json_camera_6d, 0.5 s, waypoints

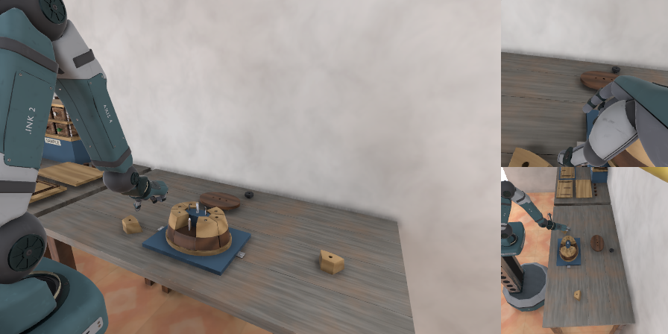R -324 117 839, -40 64 65, 70 -25 67, 43, tips 16 7 125, 16 87 125, 6 43 74. Base. Camera 514, 3 -94 -34
{"arm": {"position": [-0.324, 0.117, 0.839], "rotation": [-0.594, -0.727, 0.344, 0.696, -0.250, 0.673], "gripper": 0.043, "thumb": [0.016, 0.007, 0.125], "index": [0.016, 0.087, 0.125], "middle": [0.006, 0.043, 0.074]}, "base": [0.000, 0.000, 0.000]}

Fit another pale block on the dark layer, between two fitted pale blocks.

{"arm": {"position": [-0.413, 0.159, 0.873], "rotation": [-0.538, -0.828, 0.157, 0.645, -0.285, 0.709], "gripper": 0.043, "thumb": [0.016, 0.007, 0.125], "index": [0.016, 0.087, 0.125], "middle": [0.006, 0.043, 0.074]}, "base": [0.000, 0.000, 0.000]}
